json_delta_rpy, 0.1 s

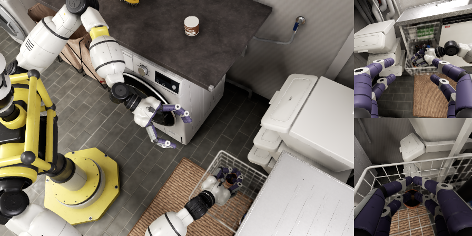R 1040 -324 112, 73 46 -51, 54 -84 1, 0, tips 29 -12 234, 29 11 234, -29 15 235, -29 -16 235. L 789 -137 415, 69 -53 -50, -68 -71 -19, 119, tips 29 73 234, 29 -72 235, -29 -72 235, -29 73 235. Camera 768 -734 1644, 2 48 -88, 98 -19 -8

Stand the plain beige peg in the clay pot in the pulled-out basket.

{"right": {"position": {"x": 0.7, "y": 0.4, "z": -0.5}}, "left": {"position": {"x": 0.0, "y": 0.1, "z": 0.0}}}
